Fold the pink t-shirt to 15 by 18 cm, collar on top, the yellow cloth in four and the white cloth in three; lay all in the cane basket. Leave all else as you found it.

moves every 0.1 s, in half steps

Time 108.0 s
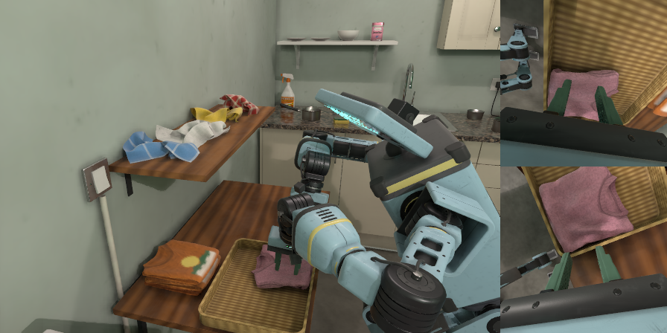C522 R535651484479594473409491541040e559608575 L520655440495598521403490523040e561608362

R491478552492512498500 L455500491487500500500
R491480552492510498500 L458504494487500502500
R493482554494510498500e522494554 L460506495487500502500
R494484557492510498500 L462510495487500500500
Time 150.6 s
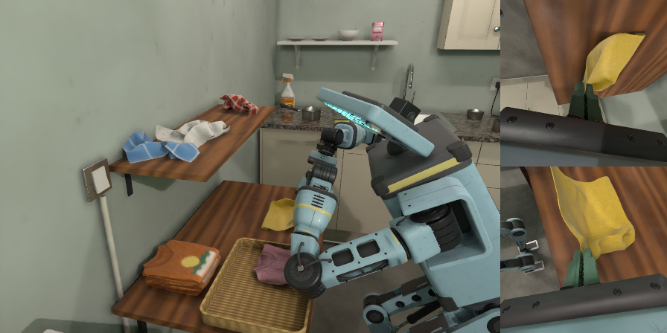C522 R558651568460580455410477538003e641619637 L545650522489581558411466530002e532651430

hold
L496502499500500500500
hold
hold
L496496501
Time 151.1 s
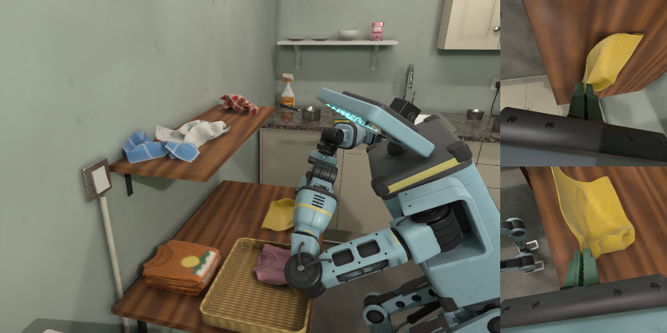C522 R558651568460580455410477538003e641619637 L545650521488581558411465530002e532651430

L494490500
L496486501
L498486501
hold
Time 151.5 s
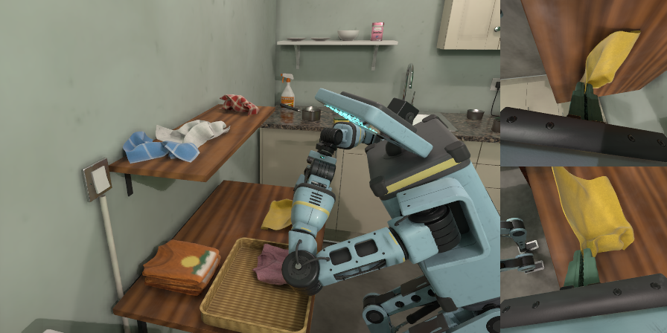C522 R557651568460580455410477538003e641619637 L544647522489581558411466531002e531649431

hold
hold
hold
L500500500
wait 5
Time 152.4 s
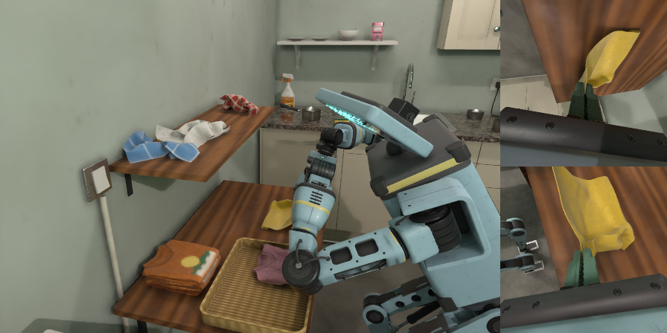C522 R557651568460580455410477538003e641619637 L544647522489581558411466530002e531649431

R500496500 L500496500499502502500
R500488500 L500490500499504502500
R500478500 L500480500498506506500
R499468498 L500472500498510508500
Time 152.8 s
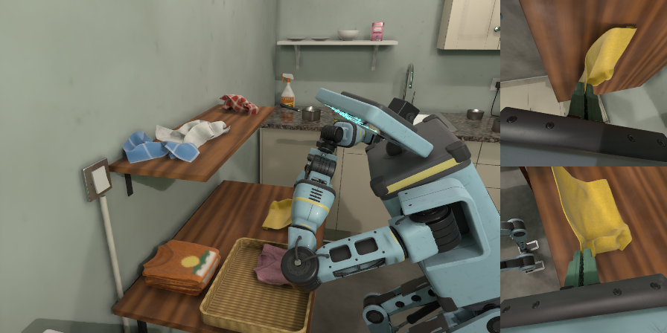C522 R557647568460580455410477538003e641619637 L544644522488581558413463534002e531647432

R497460497 L499464498499514510500
R495458496500502500500 L497462497499516512500
R493456496 L494462498499514512500
R491458495 L494462498499512510500
